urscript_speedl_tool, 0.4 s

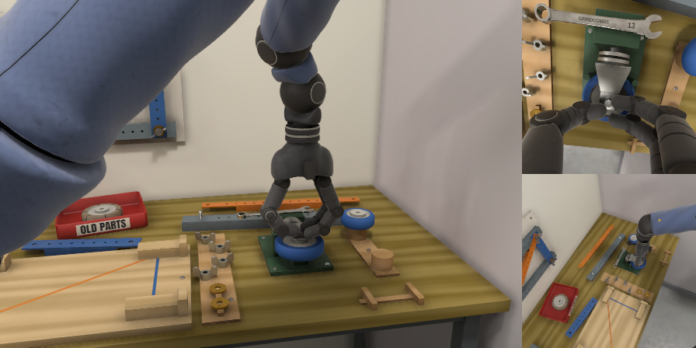R 69 363 773, 0 100 -1, 98 0 22, 4, tips 0 -15 159, 15 12 161, -15 10 160. Base. Camera 434, -1 30 95, 100 2 0

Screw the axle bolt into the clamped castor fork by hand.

speedl(in_tool([0.003, -0.009, -0.001, -0.02, 0.00, 1.00]), a=5)
rq_move(255)
set_thumb([0.000, 0.011, -0.006])
set_index([0.000, -0.002, -0.003])
set_middle([0.000, 0.000, -0.003])
set_base([0.000, 0.000, 0.000])
